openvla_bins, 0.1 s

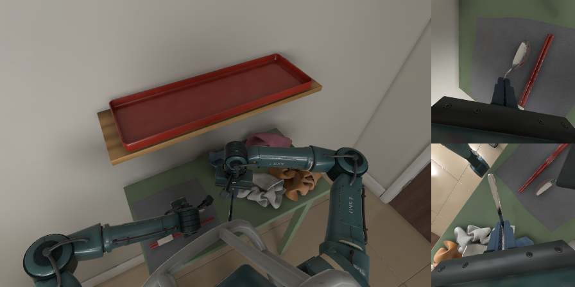R 57 170 844, 1 67 75, -99 -10 10, 6. L -118 243 851, -23 21 95, 38 92 -11, 2. Base. Camera 836, -1 -67 -75

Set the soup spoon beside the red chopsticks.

128 128 128 128 128 128 11 129 131 129 128 128 128 8 128 128 128
